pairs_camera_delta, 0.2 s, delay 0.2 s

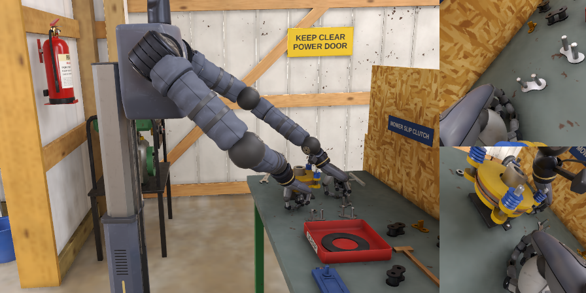R 271 225 1363, 2 97 24, 87 -14 48, 4, tips 18 32 106, 18 60 109, 7 44 68, -10 40 61, -21 40 54. L 448 197 1461, 3 97 24, -94 -5 33, 5, tips 18 -32 107, 18 -59 108, 6 -44 68, -10 -40 60, -21 -40 55. Base. Camera 553, -3 -97 -24

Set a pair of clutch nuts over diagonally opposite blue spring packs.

R: position x=+0 y=-17 z=-4 grip=-4 thumb thumb_x=+1 thumb_y=+3 thumb_z=-1 index index_x=+1 index_y=-6 index_z=-3 middle middle_x=+0 middle_y=+1 middle_z=-3 ring ring_x=+0 ring_y=+1 ring_z=-3 little little_x=+0 little_y=+1 little_z=-2 | L: position x=+0 y=-14 z=-3 grip=-5 thumb thumb_x=+0 thumb_y=-4 thumb_z=-2 index index_x=+1 index_y=+6 index_z=-3 middle middle_x=+0 middle_y=+0 middle_z=-3 ring ring_x=+0 ring_y=-1 ring_z=-2 little little_x=+0 little_y=-1 little_z=-2 | base forward=+0 left=+0 turn_left=+0.0
